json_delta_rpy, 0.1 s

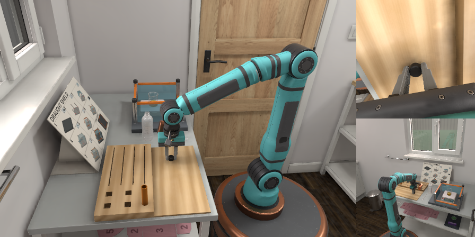R 476 260 823, 0 0 -100, 90 43 0, 24. Base. Camera 154 1159 1572, 27 -82 -50, -95 -33 2

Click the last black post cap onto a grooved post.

{"arm": {"position": {"x": 0.4, "y": -3.1, "z": 9.0}, "grip": 0.00}}
